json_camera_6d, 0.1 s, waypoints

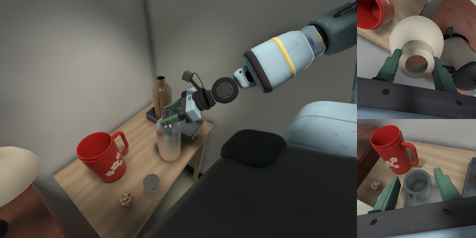R -44 -12 480, -84 33 42, 8 -70 71, 59. L -348 61 221, 0 72 69, -25 67 -70, 52. Base. Camera 567, 0 -72 -70
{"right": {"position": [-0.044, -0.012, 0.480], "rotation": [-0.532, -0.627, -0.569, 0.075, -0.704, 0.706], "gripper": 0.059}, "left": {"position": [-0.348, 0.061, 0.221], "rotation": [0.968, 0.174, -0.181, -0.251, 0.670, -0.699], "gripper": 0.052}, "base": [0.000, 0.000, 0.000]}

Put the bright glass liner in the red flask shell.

{"right": {"position": [-0.043, -0.013, 0.480], "rotation": [-0.532, -0.630, -0.566, 0.078, -0.702, 0.708], "gripper": 0.037}, "left": {"position": [-0.348, 0.061, 0.221], "rotation": [0.967, 0.176, -0.186, -0.256, 0.670, -0.697], "gripper": 0.039}, "base": [0.000, 0.000, 0.000]}
